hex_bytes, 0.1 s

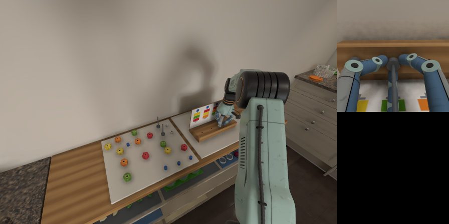R 322 595 621, -2 100 -1, -100 -2 6, 23, tips 0 -19 147, 18 9 147, -16 9 147. Base. Head -27 39. Camera 662, 0 63 77, 100 0 0

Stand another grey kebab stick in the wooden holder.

8018027A0800800800C528007ED80181080B8017EF809802800800800800800
